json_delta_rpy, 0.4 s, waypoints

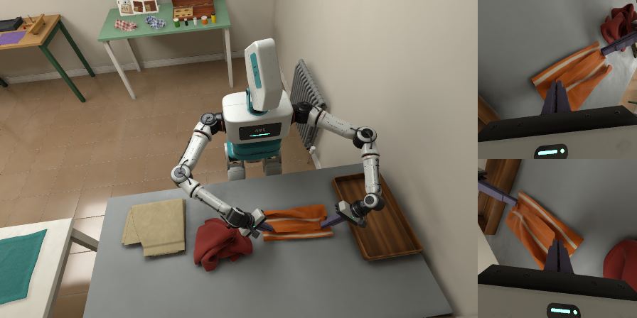R 536 -14 36, 0 60 -80, 37 -74 -56, 2. L 554 247 36, 0 -60 -80, -37 -75 56, 3. Base. Camera 886 -160 1143, -58 4 -82, 12 99 -4

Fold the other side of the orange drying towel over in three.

{"right": {"position": {"x": 18.4, "y": 1.7, "z": -10.0}, "rotation": {"roll": -5.3, "pitch": 8.1, "yaw": -13.3}, "grip": 0.04}, "left": {"position": {"x": 20.1, "y": -0.5, "z": -10.0}, "rotation": {"roll": 5.1, "pitch": 8.2, "yaw": 13.3}, "grip": 0.00}, "base": {"forward": -0.2, "left": 0.0, "turn_left": 0.0}}
